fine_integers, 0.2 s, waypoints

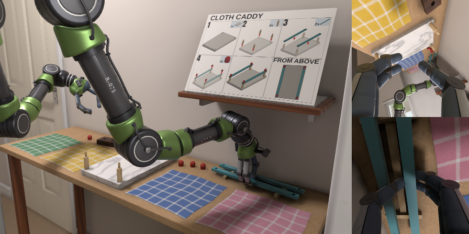R 626 -432 26, 6 -12 -99, -99 11 -7, 14, tips 0 -16 144, 12 15 146, -12 15 146. L 514 253 216, 9 -66 -74, 83 -36 42, 29, tips 0 24 145, 12 -23 147, -12 -23 147. Base. Camera -332 -792 501, 79 56 -24, 58 -81 1
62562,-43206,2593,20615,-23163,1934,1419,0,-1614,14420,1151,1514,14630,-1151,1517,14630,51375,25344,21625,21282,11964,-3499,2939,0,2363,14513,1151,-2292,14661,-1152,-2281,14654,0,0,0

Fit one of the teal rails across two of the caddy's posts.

61841,-43230,3793,20615,-23165,1936,51,0,333,13558,1151,-32,14001,-1151,-30,14002,51371,25359,21626,21282,11964,-3503,3006,0,2386,14518,1151,-2297,14656,-1151,-2262,14654,-10,-13,11
